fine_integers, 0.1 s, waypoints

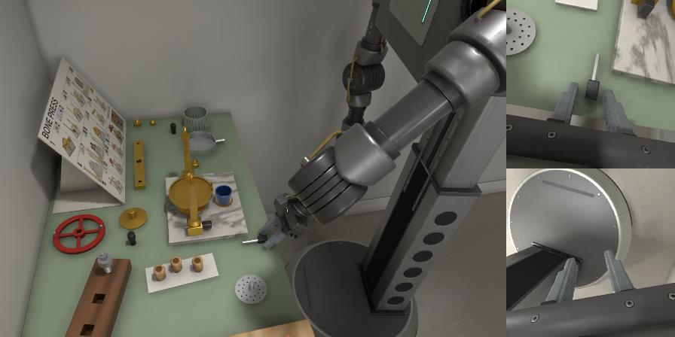R 83 -172 523, 3 24 -97, 47 -86 -19, 40. L 394 165 776, 61 13 -78, 20 -98 -1, 36. Base. Camera 492 785 1572, -6 -75 -66, -100 3 6
8306,-17196,52274,-28289,-7059,-1272,3972,39375,16487,77645,-28883,-2880,-10015,3603,0,0,0

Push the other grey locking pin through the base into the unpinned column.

8326,-17232,52187,-28290,-7063,-1274,3972,39365,16553,77686,-29001,-2942,-9970,3,-41,1,10
